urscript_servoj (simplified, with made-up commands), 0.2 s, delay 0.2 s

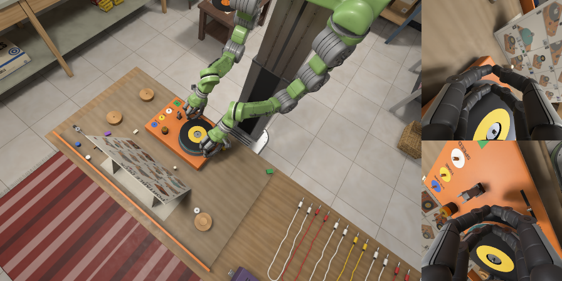R joints -11 -33 53 94 132 114 1, 462 -171 119, 37 -11 -92, -79 49 -37, 0, tips 19 -8 146, 18 5 146, -18 6 146, -18 -7 146. L joints -25 -4 22 96 142 89 -36, 575 16 130, 64 -9 -76, 62 -53 58, 0, tips 18 7 146, 18 -6 146, -18 -8 147, -18 5 146. Torso joints 822. Base. Camera 934 210 1114, -39 -20 -90, -61 78 10
right: servoj([-0.1863, -0.5801, 0.9218, 1.6475, 2.3077, 1.9933, 0.0230])
right: rq_move(255)
right: set_thumb([0.019, -0.008, 0.146])
right: set_index([0.018, 0.005, 0.146])
right: set_middle([-0.018, 0.006, 0.146])
right: set_ring([-0.018, -0.007, 0.146])
left: servoj([-0.4445, -0.0778, 0.3924, 1.6750, 2.4814, 1.5606, -0.6220])
left: rq_move(255)
left: set_thumb([0.018, 0.007, 0.146])
left: set_index([0.018, -0.006, 0.146])
left: set_middle([-0.018, -0.008, 0.147])
left: set_ring([-0.018, 0.005, 0.146])
set_torso([0.822])
set_base([0.000, 0.000, 0.0000])

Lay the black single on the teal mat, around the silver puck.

right: servoj([-0.1850, -0.5788, 0.9240, 1.6477, 2.3092, 1.9945, 0.0209])
right: set_thumb([0.019, -0.005, 0.145])
right: set_index([0.018, 0.002, 0.145])
right: set_middle([-0.018, 0.003, 0.144])
right: set_ring([-0.018, -0.002, 0.144])
left: servoj([-0.4476, -0.0748, 0.3943, 1.6738, 2.4812, 1.5664, -0.6182])
left: rq_move(254)
left: set_thumb([0.018, 0.004, 0.145])
left: set_index([0.018, -0.002, 0.144])
left: set_middle([-0.018, -0.002, 0.144])
left: set_ring([-0.018, 0.002, 0.145])
set_base([0.000, 0.000, -0.0001])
